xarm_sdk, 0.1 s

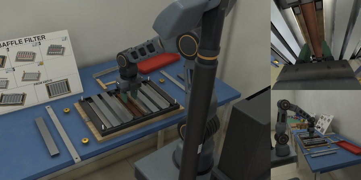R 402 62 49, -1 -1 -100, -9 -100 1, 36. Base. Camera -434 637 766, 67 -49 -56, -58 -81 1
arm.set_servo_cartesian([402.4, 62.3, 48.6, 179.7, 0.4, -5.1])
arm.set_gripper_position(329)
base.move(0.0, 0.0, 0.0)

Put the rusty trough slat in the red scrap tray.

arm.set_servo_cartesian([402.4, 62.3, 34.5, 179.7, 0.3, -5.1])
